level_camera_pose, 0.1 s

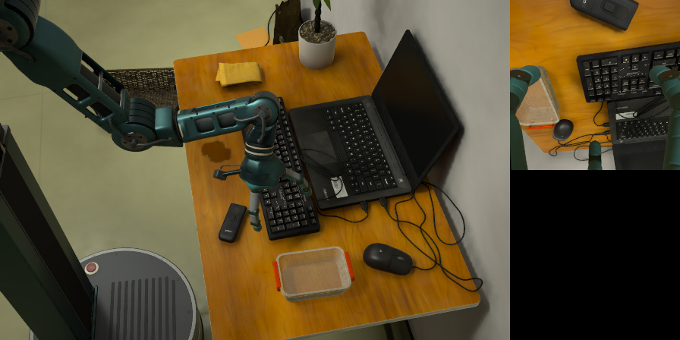R -9 1180 828, 19 98 5, 44 -13 89, 142, tips 0 -79 153, 69 40 153, -69 40 153. Camera 1318, -3 79 61, 100 4 0
R498795457519598505544487589142t500500500i500500500m500500500

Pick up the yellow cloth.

R496795465527596509554477581125t500509502i488493503m512493503
